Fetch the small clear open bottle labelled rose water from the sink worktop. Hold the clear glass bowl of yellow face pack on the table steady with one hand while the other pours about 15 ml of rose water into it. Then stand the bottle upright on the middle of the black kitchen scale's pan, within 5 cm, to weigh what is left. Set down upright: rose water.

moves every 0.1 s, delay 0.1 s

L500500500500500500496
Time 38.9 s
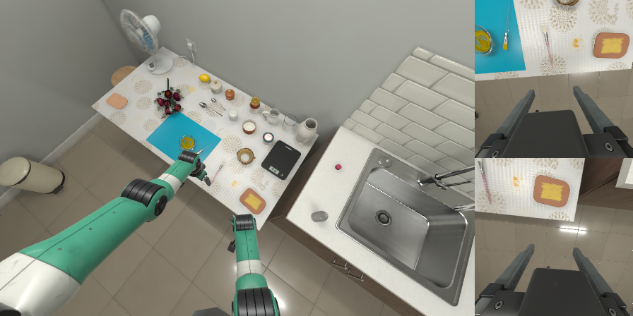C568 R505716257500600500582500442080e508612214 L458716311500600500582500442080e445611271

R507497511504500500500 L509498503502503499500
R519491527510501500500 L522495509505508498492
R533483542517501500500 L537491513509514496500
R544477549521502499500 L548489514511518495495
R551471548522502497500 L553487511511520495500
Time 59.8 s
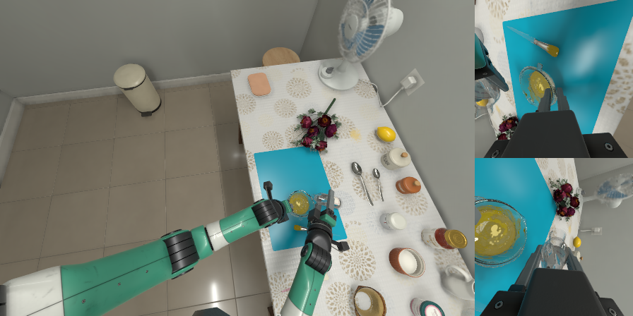C568 R581670283545548575544415528044e522624187 L550685274550585516419552474012e465617242

hold
hold
hold
hold
hold
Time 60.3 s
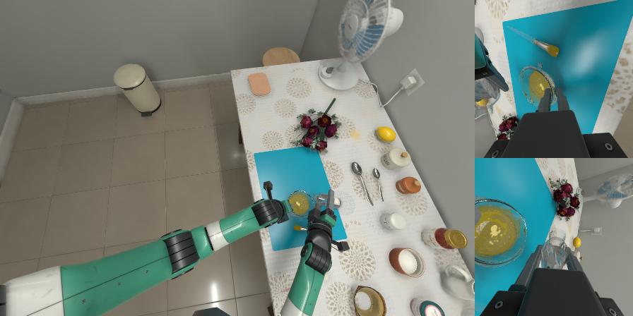C568 R581670283545548575544415528044e522624187 L550685274550585516419552474012e465617242

hold
hold
hold
R505495491502505504500
R511489482505510508500 L499501500500500501522
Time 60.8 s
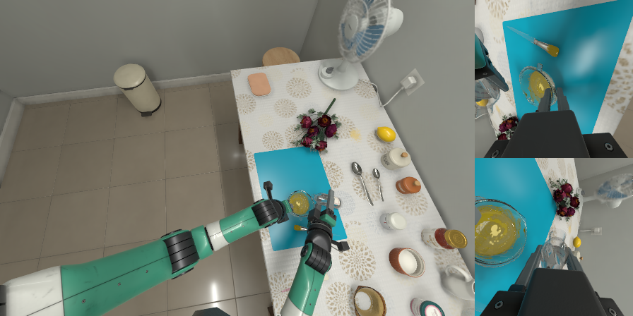C568 R581670283545548575544415528044e522624187 L550685274550585516419552474012e465617242

R517485471508515512500
R521484465509517513500
R524485461510519514500
R526486458510520513500
R527487456510520512500 L501500500
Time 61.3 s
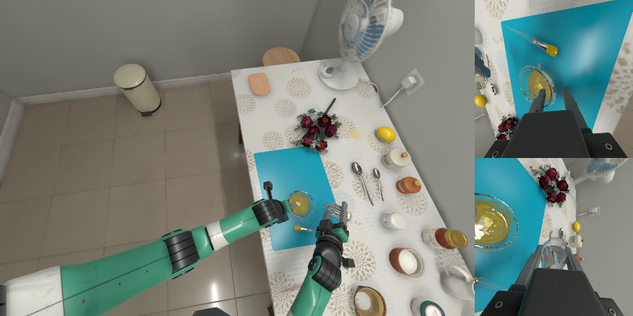C568 R588664272552548570561422509044e520626180 L550686274549586516418552474034e466616242

R528489454510520512500
R529490452510521511500
R530491451510521510500 L500499500500500499500
R530493450510522510500 L499492499501500497500
R530494450510522509500 L496483499502500494500
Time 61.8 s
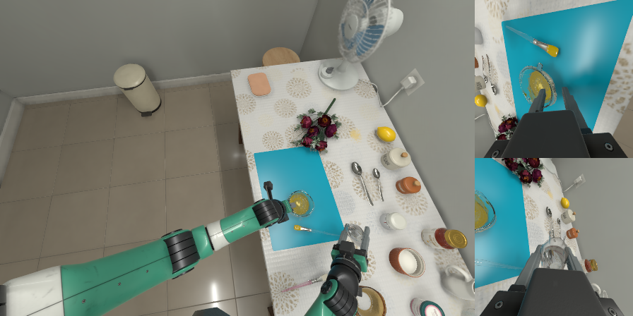C568 R600660251564548560572434477044e515627173 L550685274550585516419552474034e465617242

R530496449510522509500 L492475497503500490500
R530497448510522508500 L487471496504500488500
R531498447510523507500 L481472494504500487500
R531498447511523507500 L476474492504500487540
R531498447511523506500 L473478491504500488540
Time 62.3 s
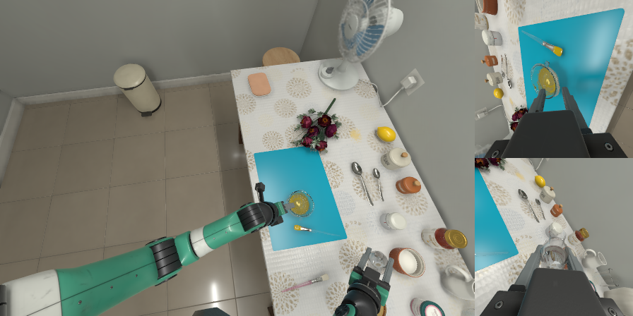C568 R611659231574548546567448447044e513627170 L545675273562576520427565477034e451623236

R531499446511523506500 L474482492503500490540
R531500446511523505500 L482488494502500493540
R532500446511523505500 L491493497501500496527
R532500446512523505500
R532499445512522504500
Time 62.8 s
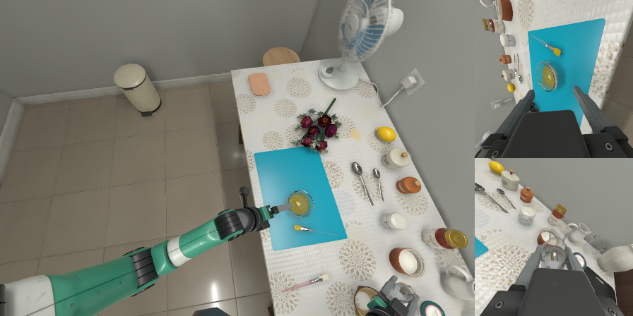C568 R623659210582548530550463422044e515627170 L538670270569570522434572479080e441626232

R531500445512522504500
R531500444513522503500
R531501445513523503500
R531502445514522502500
R530504445514522502500
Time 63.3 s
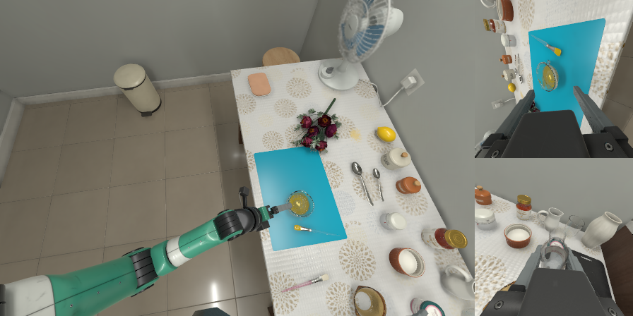C568 R635659188586548514526481405044e521626171 L538670270569569522434572479080e440626232

R530506445514521502500
R531509444513521501500
R531513444512520501500
R532518443508518500500
R530523445504515500500
